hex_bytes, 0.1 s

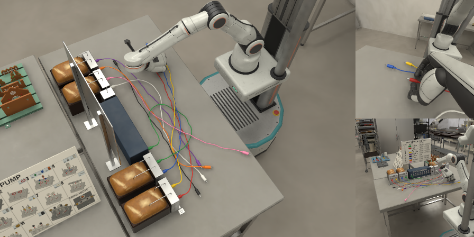R -80 1573 1258, -19 90 40, 91 1 42, 9, tips 24 45 155, 25 89 157, 9 62 105, -14 57 94, -30 56 85. Base. Camera 1583, 3 86 51, 100 -4 0

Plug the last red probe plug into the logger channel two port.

7EB800844800800800EED800800800800800800800800800800800800800800800800800800
